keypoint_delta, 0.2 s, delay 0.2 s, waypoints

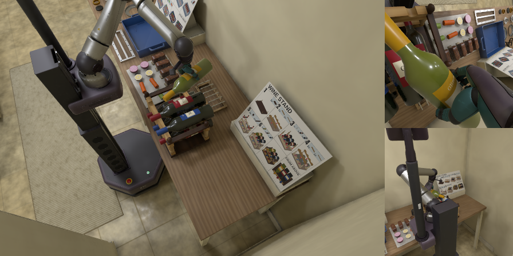R -17 954 822, 54 84 -5, -66 46 59, 65, tips 17 10 125, 21 90 126, 4 90 126, -12 88 122, -28 87 110. Base. Camera 1255, -2 87 49, 100 2 0

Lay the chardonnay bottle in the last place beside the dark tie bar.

R454510469435556538475486557t497540490i500472497m500484498r500493500l500500500 B500499500
